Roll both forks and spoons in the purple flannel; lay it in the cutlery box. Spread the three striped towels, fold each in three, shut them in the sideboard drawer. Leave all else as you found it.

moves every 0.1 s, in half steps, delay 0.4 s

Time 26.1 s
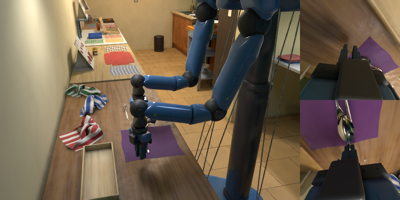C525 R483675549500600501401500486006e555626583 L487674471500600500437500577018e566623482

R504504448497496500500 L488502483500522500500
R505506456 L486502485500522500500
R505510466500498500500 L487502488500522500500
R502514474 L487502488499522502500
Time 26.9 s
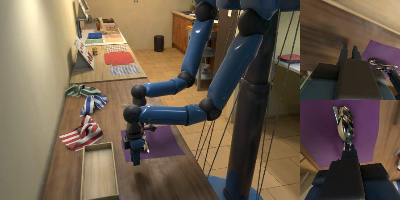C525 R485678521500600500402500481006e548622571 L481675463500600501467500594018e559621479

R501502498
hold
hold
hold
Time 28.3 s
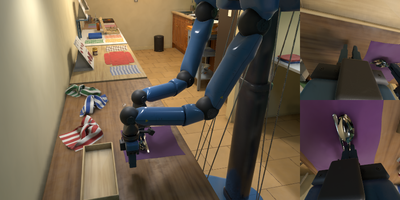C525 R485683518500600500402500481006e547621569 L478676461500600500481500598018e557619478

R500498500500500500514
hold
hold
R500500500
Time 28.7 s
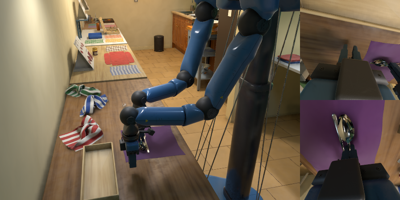C525 R485684518500600500402500481006e546621569 L478676461500600500481500598018e557619478

hold
hold
hold
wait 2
R500494500
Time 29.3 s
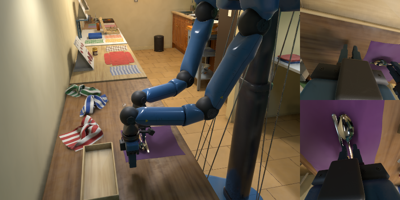C525 R485684518500600500402500481020e546621569 L478676461500600500481500598018e557619478

R500486503
R499476504
R500470507
R499472512
R497478518
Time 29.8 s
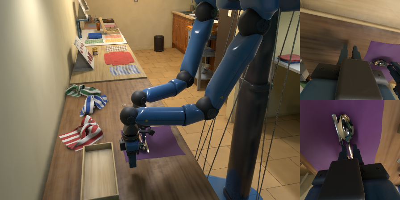C525 R485683518500600500402500481020e546621569 L478676461500600500481500598018e557619478

R492486531
R487490548
R479492564
R475494576
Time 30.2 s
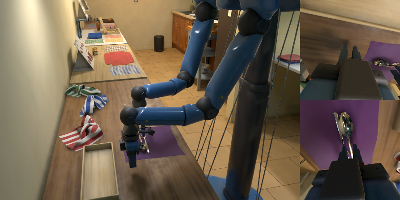C525 R485677520500600500402500481020e547622571 L478676461500600500481500598018e557619478

R472496587
R470496593
R469498597
R469498597
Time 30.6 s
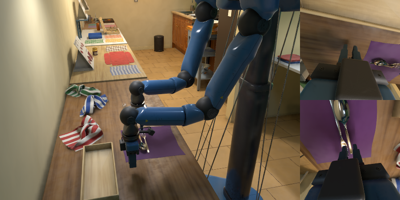C525 R482675530500600500402500481020e548623575 L478676461500600500481500598018e557619478

R470498593
R473498590
R476500582
R478502576
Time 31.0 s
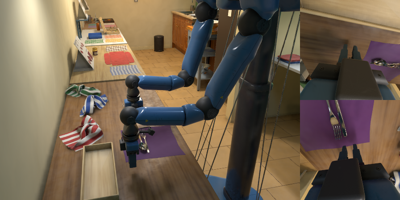C525 R475674553500600500402500481020e548624583 L478676461500600500481500598018e557619478

R477502573
R479504572500502500500
R479506572
R480508570502502501500
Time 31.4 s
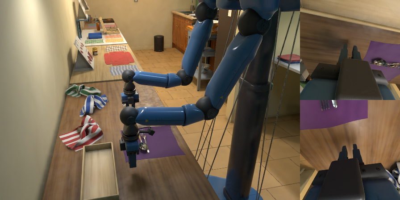C525 R469674572500600500402500481020e547624588 L478676461500600500481500598018e557619478

R482508564
R485506554
R490506537
R496504522
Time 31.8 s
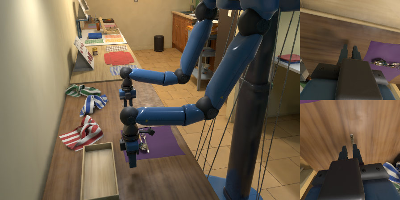C525 R465675587500600499402500481020e544623591 L478676461500600500481500598018e557619478

R497500510
hold
hold
hold
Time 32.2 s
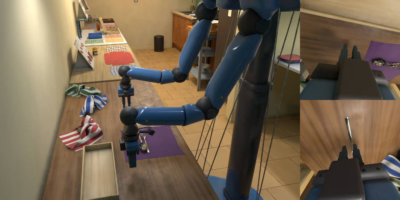C525 R461677599500600500402500482020e541622594 L478676461500600500481500598018e557619478

R498504499500500500510
R497508500
R496514499
R496520499500498500500
R496522499
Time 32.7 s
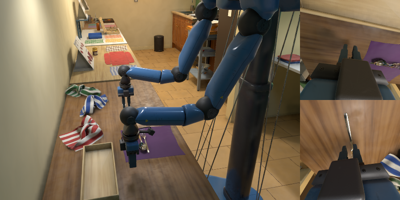C525 R461677600500600500402500482020e541622594 L478676461500600500481500598018e557619478

R497522500
R500522500
R500522500
R500516500
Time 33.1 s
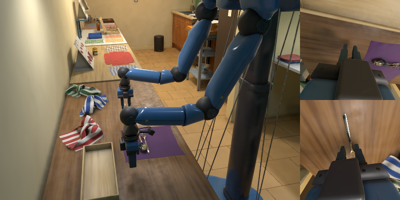C525 R460680600500600500402500481030e540622594 L478676461500600500481500598018e557619478

R500510500
hold
hold
hold
